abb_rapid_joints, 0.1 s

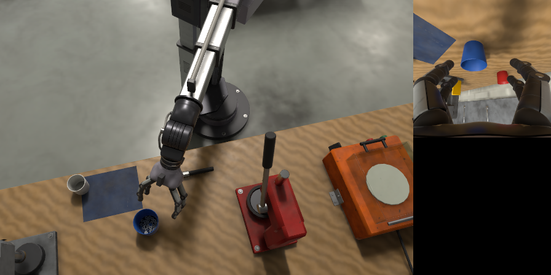R joints 75 160 160 -5 -54 -77, 279 -917 121, 8 -59 -80, 100 8 4, 101, tips 18 -59 146, 18 59 147, -18 59 147, -18 -59 147. Torso joints 889. Camera 498 -1049 1069, -20 38 -90, 85 52 3
MoveAbsJ [74.9,159.6,159.6,-5.2,-53.7,-77.1], vmax, fine, tool0;
g_MoveTo 101.3;
Set_thumb [18.4,-58.7,146.5];
Set_index [18.4,58.6,146.8];
Set_middle [-18.4,58.6,146.8];
Set_ring [-18.4,-58.6,146.8];
Set_torso [889.0];

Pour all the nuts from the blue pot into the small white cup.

MoveAbsJ [76.2,180.5,180.5,-5.4,-53.7,-80.7], vmax, fine, tool0;
g_MoveTo 101.8;
Set_thumb [18.4,-58.9,147.0];
Set_index [18.4,58.9,146.8];
Set_middle [-18.4,58.9,146.8];
Set_ring [-18.4,-59.0,146.8];
